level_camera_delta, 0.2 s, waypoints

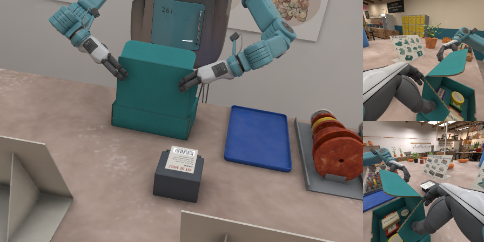R -129 547 1233, 64 71 29, 41 0 -91, 55, tips 13 11 124, 21 82 125, 5 82 125. L 92 547 1190, -49 71 51, 72 1 69, 56, tips 13 -11 124, 21 -82 126, 4 -81 126. Base. Camera 747, 6 50 87, 99 -12 0

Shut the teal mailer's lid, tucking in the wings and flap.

R511501512500500500499t502501500i500500499m500500500 L495501515496501504499t502499500m500500500 B500500500
